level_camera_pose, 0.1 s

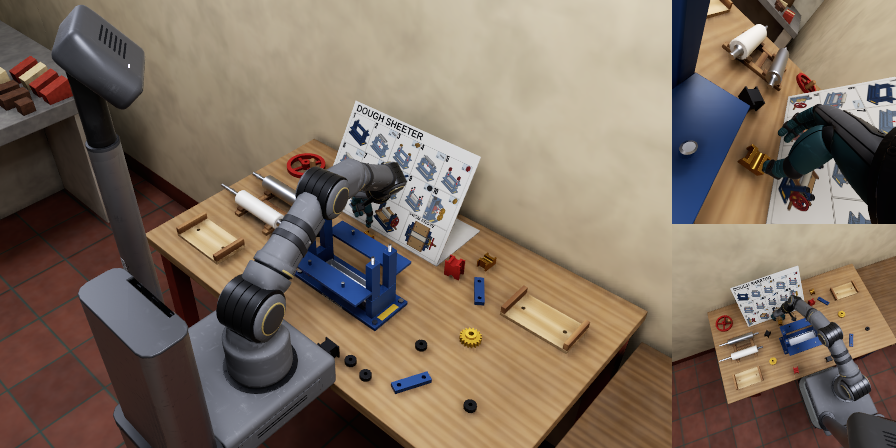R 36 1133 1396, -1 100 -2, -47 1 88, 40, tips 13 13 105, 17 66 106, 4 65 105. Base. Camera 2015, -2 64 77, 100 3 0
R509783599499600498453501588040t500500500i500500500m500500500 B500500500

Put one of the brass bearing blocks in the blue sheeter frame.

R509791600500600500447500585040
